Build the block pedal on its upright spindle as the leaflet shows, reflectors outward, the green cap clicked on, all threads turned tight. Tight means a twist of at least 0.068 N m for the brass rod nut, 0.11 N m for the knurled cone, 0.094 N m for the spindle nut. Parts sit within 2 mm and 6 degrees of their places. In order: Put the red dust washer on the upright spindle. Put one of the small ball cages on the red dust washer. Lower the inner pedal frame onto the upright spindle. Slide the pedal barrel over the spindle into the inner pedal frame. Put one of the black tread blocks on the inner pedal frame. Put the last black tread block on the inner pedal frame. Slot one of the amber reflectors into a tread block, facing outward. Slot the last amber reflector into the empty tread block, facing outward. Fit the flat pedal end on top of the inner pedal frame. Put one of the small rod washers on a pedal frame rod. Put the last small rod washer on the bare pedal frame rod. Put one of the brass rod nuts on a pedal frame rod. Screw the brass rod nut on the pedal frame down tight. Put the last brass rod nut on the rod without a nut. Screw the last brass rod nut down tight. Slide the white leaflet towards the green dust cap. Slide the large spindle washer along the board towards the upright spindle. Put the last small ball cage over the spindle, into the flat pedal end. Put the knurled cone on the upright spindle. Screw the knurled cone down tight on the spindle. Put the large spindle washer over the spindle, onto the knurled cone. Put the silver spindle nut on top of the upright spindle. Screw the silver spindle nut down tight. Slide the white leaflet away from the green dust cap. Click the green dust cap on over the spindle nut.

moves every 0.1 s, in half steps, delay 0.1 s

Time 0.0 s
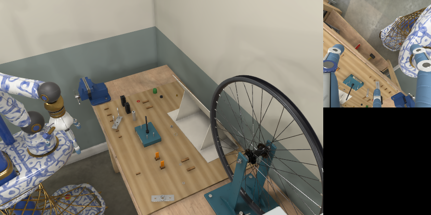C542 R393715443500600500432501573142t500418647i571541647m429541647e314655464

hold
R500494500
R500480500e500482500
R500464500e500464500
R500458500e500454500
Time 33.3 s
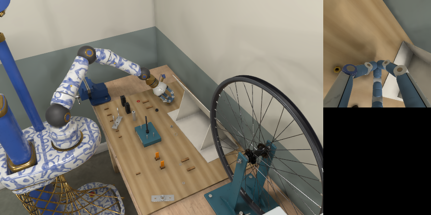C542 R499778580555583506550472418000t500491645i507503647m495504647e396685559

R506482501493500564500t500499501i499501499
R506482501495498561500i499501500
R507484499496500554500t500501501i498500500m501500500
R504490497498500538500t500502500
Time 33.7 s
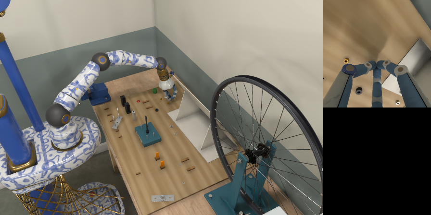C542 R499774581516599501558492419002t500490646i508503647m493504647e415693551

Rt500503500
Rt500503500
R498500499t500504500m502500499
Rt500503498i495498497m505498497
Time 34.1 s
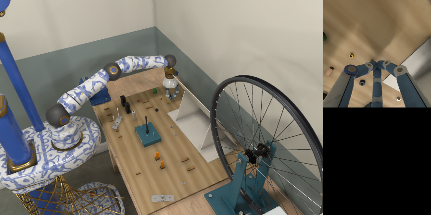C542 R499773580500600500559500419001t500492647i507504648m493505648e426702545

hold
Rt500502498i495497497m505497497
Rt500493503i503502502m497502502
Rt500474507i525515507m475515507
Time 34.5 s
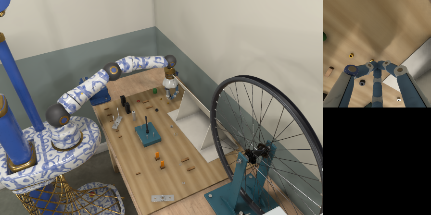C542 R499773580500600500559500419000t500492646i507504647m494505647e426702545

Rt500443505i540524506m458525507
Rt500439499i554531500m449530501
Rt500454495i541523496m455526494
Rt500477494i528516493m471516492
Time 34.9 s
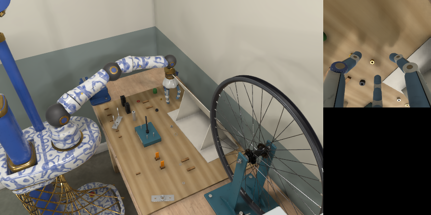C542 R499773580500600500559500419088t500442653i542525654m458526655e426702545

Rt500490496i514508494
Rt500494498
Rt500497499
Rm499500499
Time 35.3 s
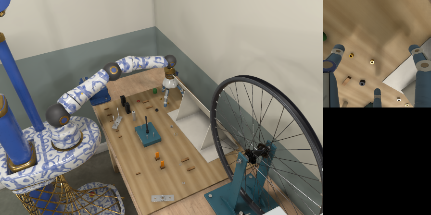C542 R499773580500600500559500419142t500417646i570541647m429542647e426702545

R498498499t500505501i498499500m502498500
R486498502t500510500i493496500m507495500
R470498505500498500500t500513500i490494500m510494500
R461498505498496499500t500510500i490494500m509495500
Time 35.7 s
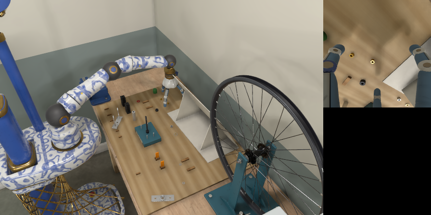C542 R498773580499600500559501419141t500422647i568539647m432539647e425701546

R459498505498496499500t500508500i491495500m509495500
R457498505500496500500t500506500i491495500m509495500
R457498505500496500500t500505500i491495500m509495500
R457498505499496502500t500505500i491495500m509495500
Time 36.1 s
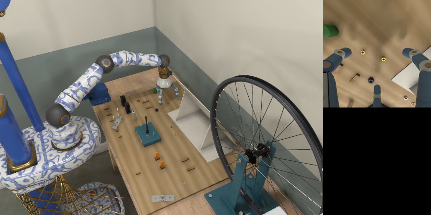C542 R488773582500600500561500421112t500435647i555532647m445532647e414691551

R458498507499496502500t500507500i491494500m509495500
R459498505500496500500t500508500i490494500m509495500
R459498505500496500500t500508500i490494500m509494500e462480512
R459498505499496502500t500508500i490494496m510494497
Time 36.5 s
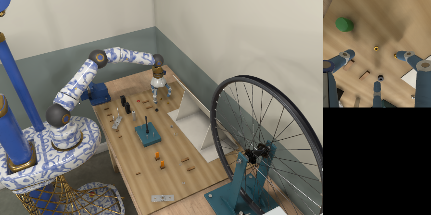C542 R479773583500600501564500423090t500443647i544525647m456526647e406685553

R459500505497496501500t500508500i490494491m510494493
R459498505500496500500t500508499i489494487m510494488
R457498505500496500500t500509497i490495489m510494488
R459498505t500511492i490495494m509495492
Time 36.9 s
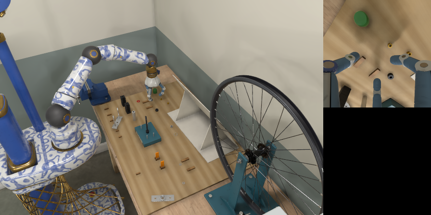C542 R471773584500600500566500425066t500452647i532518639m467519640e401682554

R458500507499496502500t500512489i492496498m509495497
R458498507499496502500t500512489i496498499m503499499
R459498505500496500500t500510493i497498500m504498500
R459498505500496500500t500508497
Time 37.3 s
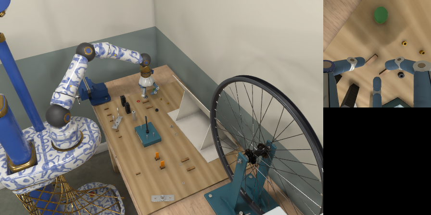C542 R462773585500600500568500426041t500466636i522513633m477513633e395678554

R457500505500496500500t500506499
R459502505500496500500t500500501i498499499m502499499
R459506505497496501500t500500499i491494495m510494495
R463514506497496501500t500502500i501500500m500499500
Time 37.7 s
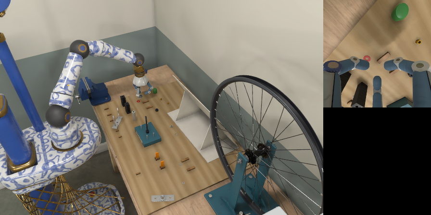C542 R453773586500600500570500429033t500474633i520512632m480512632e387673554

R470524505500496500500i502501501
R481530501
R493528501t500501500
R500518500
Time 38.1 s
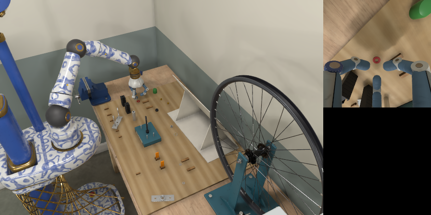C542 R447778587500600500572500430030t500476633i520511632m480511633e385674555

R500508500
hold
hold
hold
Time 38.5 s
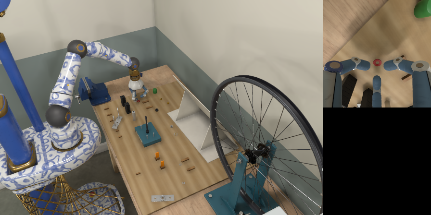C542 R447780587500600500572500430031t500476633i520511632m480511633e385675555

R501502498500498500500
R501508498
R501512498
R501512498
R499510497
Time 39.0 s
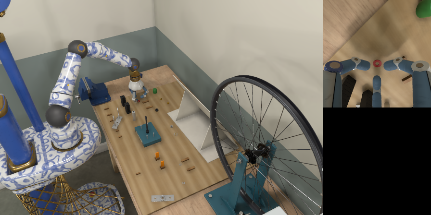C542 R447781587500600500572500431031t500476633i520511632m480511633e386675556

R498510499
R500512500
R500512500
R500510500
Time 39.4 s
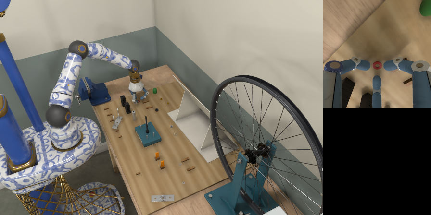C542 R447784587500600500572500431031t500476633i520511632m480511633e387676556

R500510500
R500512500
R500512500
R499510497
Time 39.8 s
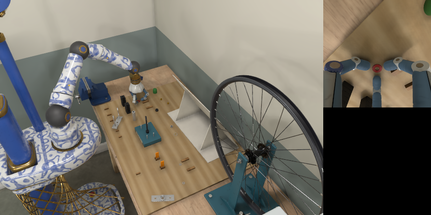C542 R447786587500600500572500431031t500476632i520511632m480511632e387678557

R500498500
R500498500m500501501
hold
hold
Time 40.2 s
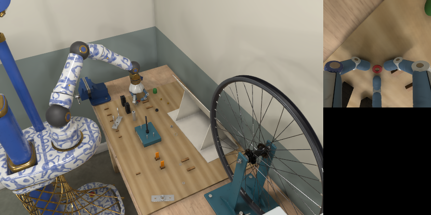C542 R447786587500600500572500431031t500476633i520512632m480512633e387678557

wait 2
Rt500505500i496498500m504498500
R501500498m504497500
R501502498t500505500i496498500m504497500
Rt500504500i496497500m504497500
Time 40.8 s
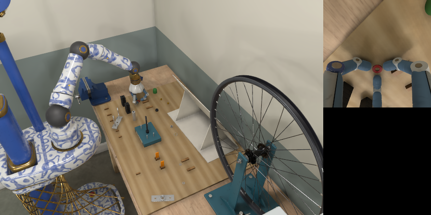C542 R447786587500600500572500431024t500481633i517510633m483510633e387678557

R500502500499500502500i496497500m504498500
Rt500503500i496498500m504498500
R500502500t500503500i496498500m504498500
Rt500504500i496498500m504498500
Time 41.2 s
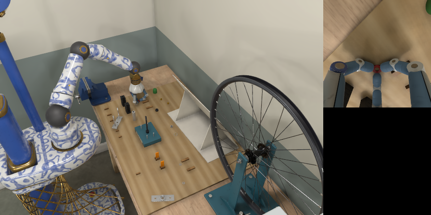C542 R447786587499600499572500431015t500484632i513507632m487508633e388678557

Rt500500499i498499498m502499498
Rt500502497i495497496m505497496
R500502500
Ri495498497
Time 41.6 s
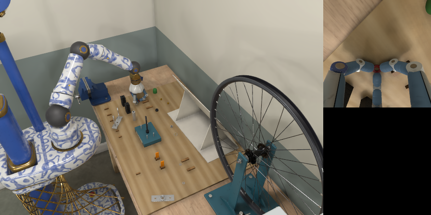C542 R447786587500600499572500431015t500484632i513507632m487507633e388678557

hold
hold
R501482498
R501462494500502500500
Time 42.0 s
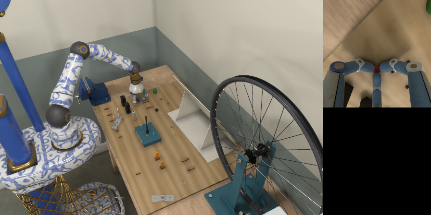C542 R447786587499600499572500431015t500484632i513507632m487507632e387677557

R506444471500506500500
R510438447500510500500
R517444425500512500500
R520454414500512500500
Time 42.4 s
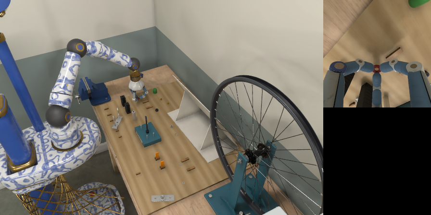C542 R449775579500600500569500427015t500484632i513507632m487507633e386668550

R521458407500512500500
R522458406499512502500
R521458405497512501500
R521460407497514501500e502472462
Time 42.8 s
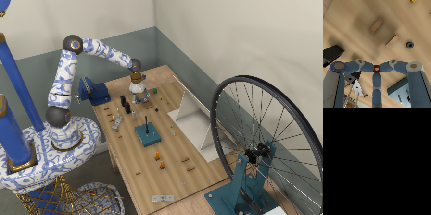C542 R453767562500600501563501422015t500484632i513507632m487507633e387661542

R521460407498514499500e502476465
R521460407500512500500
R521458407499512502500
R521458407497512501500
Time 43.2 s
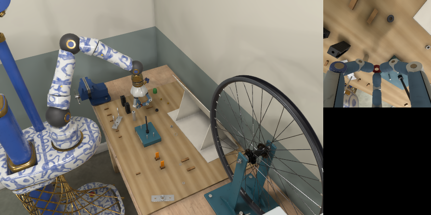C542 R458758543501600501555500417015t500484632i513507632m487507633e387655533

R521460409497512501500
R520462411498512499500
R519466420498510499500
R515470433499508502500
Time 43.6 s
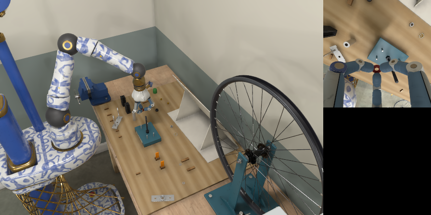C542 R463749521501600500547500412015t500484632i513507632m487507633e390650523

R512478452499506502500
R508486468
R504494484
hold
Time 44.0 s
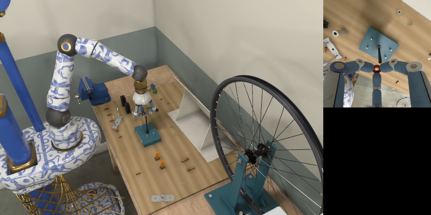C542 R465745512500600500544500410015t500484632i513507632m487507633e391649520

hold
hold
R502500501
R504504502
R505508503t500502499i496497497
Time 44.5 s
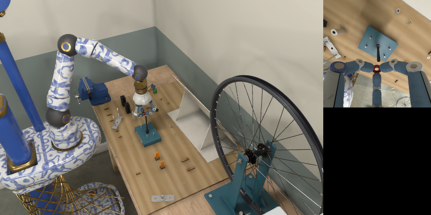C542 R465745512500600500544500410015t500484632i513507632m487507633e391650520

R507510504
R507510504
R507508504
R505508503
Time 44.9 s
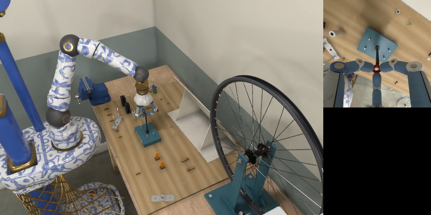C542 R466747512500600500544500410015t500484632i513507632m487507632e393651522

R504506502
R500506500
R500506500
hold
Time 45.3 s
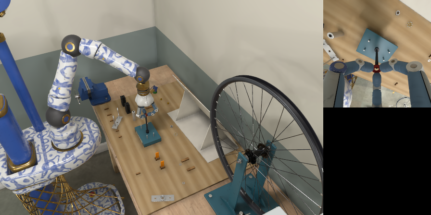C542 R467748513500600500544500410015t500484632i513507632m487507632e394652522

R500504500
Re501504507
R500504500
R500504500
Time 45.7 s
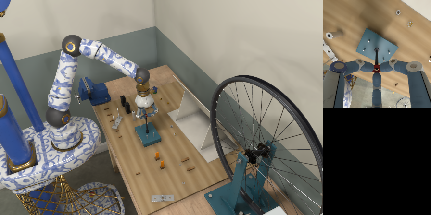C542 R467749513500600500544500410015t500484632i513507632m487507632e394652524

R499506497
R499506497
R500500500
hold
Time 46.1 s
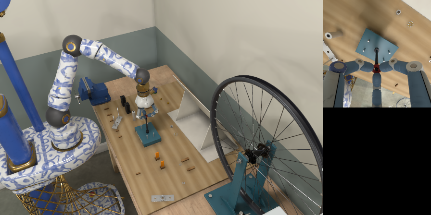C542 R467750513500600500544500410015t500483632i514506632m488507631e395652524

Rm503499499
hold
hold
hold
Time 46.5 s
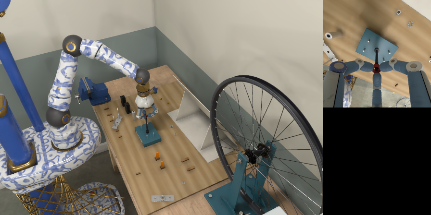C542 R467750513500600500544500410015t500483632i514506632m488507631e395652524

hold
R500496500
R500492500
hold
